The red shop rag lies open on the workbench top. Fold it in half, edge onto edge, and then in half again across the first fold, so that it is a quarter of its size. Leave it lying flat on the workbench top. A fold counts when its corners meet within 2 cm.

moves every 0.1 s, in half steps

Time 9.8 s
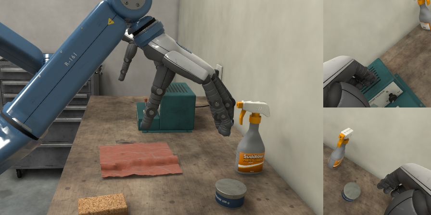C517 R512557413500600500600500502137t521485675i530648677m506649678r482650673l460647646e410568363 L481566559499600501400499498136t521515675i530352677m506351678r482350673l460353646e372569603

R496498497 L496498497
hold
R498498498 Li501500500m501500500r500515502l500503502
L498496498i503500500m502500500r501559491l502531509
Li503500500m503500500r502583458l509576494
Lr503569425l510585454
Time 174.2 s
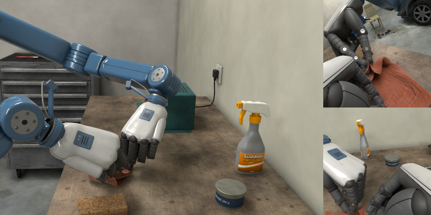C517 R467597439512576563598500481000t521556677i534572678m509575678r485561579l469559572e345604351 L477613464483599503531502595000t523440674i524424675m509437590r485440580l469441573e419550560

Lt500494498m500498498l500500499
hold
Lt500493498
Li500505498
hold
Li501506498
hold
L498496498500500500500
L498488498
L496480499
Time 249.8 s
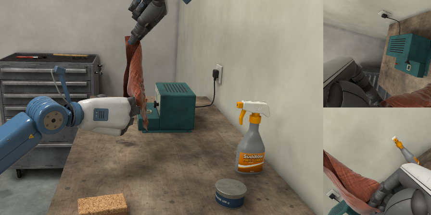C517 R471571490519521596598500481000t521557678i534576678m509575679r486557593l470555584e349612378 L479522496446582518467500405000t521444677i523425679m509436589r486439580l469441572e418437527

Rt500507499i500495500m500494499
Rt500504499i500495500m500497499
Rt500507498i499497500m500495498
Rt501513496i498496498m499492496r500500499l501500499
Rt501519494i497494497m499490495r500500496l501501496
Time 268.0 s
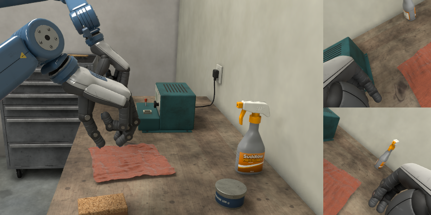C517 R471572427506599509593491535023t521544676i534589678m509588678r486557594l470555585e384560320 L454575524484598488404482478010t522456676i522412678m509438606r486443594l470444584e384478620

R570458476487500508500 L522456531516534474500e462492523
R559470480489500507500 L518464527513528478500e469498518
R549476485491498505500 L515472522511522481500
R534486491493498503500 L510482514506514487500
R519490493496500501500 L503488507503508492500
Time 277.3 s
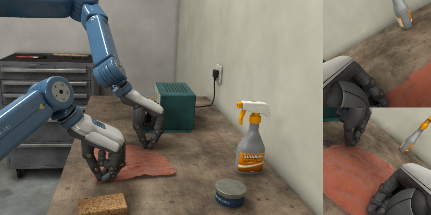C517 R461610448498600507595500530000t522558676i533572677m509570676r486560582l470558574e383578336 L490612504502600493404500471000t522442676i534429678m509430677r486440582l470441574e416497590

R493502491 L501504506
R492502489 L503504508
R492502489 L503504510
R492502489 L503504510
R493504491 L503504508
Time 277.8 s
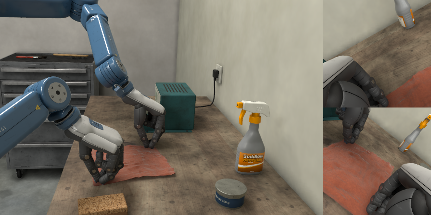C517 R460610446498600507596500530000t522558676i533572677m509570677r486560582l470558574e382577334 L491612506502600493404500471000t522443676i534429678m509430677r486440582l470441574e416497591

R495504493 L501504506
hold
R497502495
hold
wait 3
R496496497t500504499m500499500 L498498500i499502499m499500500
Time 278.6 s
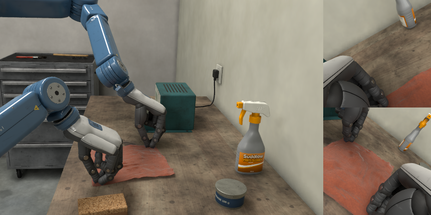C517 R459610445498600507596500530000t522558676i533572677m509570677r486560582l470558574e381577334 L491612507502600493404500471000t522443676i534429678m509430677r486440582l470441574e415497591

R496488497t500497500i500505501m500506501r500499502l501499502 L498488500t500502500i500495501m500493501r500501502l501501502
R498470498t499485501i502516501m500517502r500498506l500499505 L496472499t499514501i503483502m501481502l501503504
R503454496t499477501i502523501m500523502r500496508l501498510 L492454499t500519501i501476501m500476501r500502509l501502509e498476502
R513442494504498501500t500480501i499517500m500518500r500498509 L483446504498502498500t500520500i500482500r500500506l500502507e488470514
R526442490506498503500i499512500m500513500l500499505 L474444510494504497500t500512500i498486499m500488500r500500505l500501505
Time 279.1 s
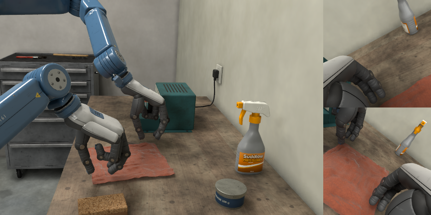C517 R461600444497600509595500530037t521536677i534595678m509594678r486556592l470556584e384574333 L489603508503600492404501472036t522463677i534406679m509405678r486442590l470444583e413493594

R540448486508498503500 L461454519492506499500i499494499m500494500r500500503l500500502
R551454483510496503500m500504500r500500502 L454460522490506499500
R555466480510496503500 L448470525490506499500r500501502e452496552
R560472478510498501500 L446476525492506499500r500501502e450494553
R557480480508498501500 L446484523492506499500e453498546
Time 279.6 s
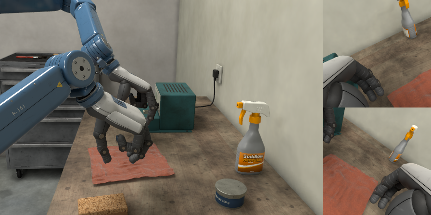C517 R475591441494599516594501533044t522534677i534599678m509599678r486557594l469556584e390569332 L477594513505599484403501477044t521466677i534401678m509401678r486443594l470444584e401490608

R553484481508498501500 L449492521494506499500
R542490486 L457496520496504501500
R534494489504500499500 L465496515496502501500
R521496491 L477496509
R513496492 L484498502
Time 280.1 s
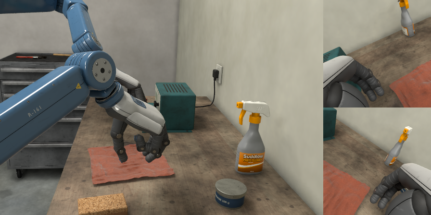C517 R484589438492598519594501534044t522534677i534599678m509600678r486557594l469556584e393566333 L469593517505598480402500479044t521466677i534401678m509401678r486443594l470444584e390491617

R505498495
hold
L498498500
L498498500
hold
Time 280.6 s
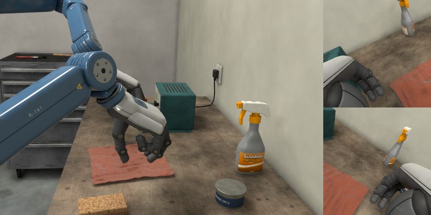C517 R485589438493598519594500534044t522534677i534599678m509600678r486557594l469556584e393566333 L468593518504598480402500479044t521466677i534401678m509401678r486443594l470444584e390491618

hold
R498498500 L497498495
R498498502 L497498492
R497498506 L498498488502500500500
R497500510498500500500 L499498482
R496500514496500499500 L497498477504500501500
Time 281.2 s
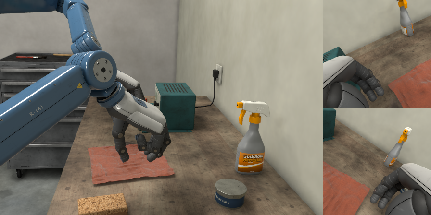C517 R485589439493598519594500534044t522534677i534599678m509600678r486557594l469556584e393566334 L468593516504598481402500479044t521466677i534401678m509401678r486443594l470444584e392491616

R495500518496500497500 L495500475506500501500
R497500518496500497500 L496500473e533494470
R495502518494500499500 L498500473504502501500
R496502516494500499500 L498498473506500501500
R495500518494498497500 L498498473506500501500
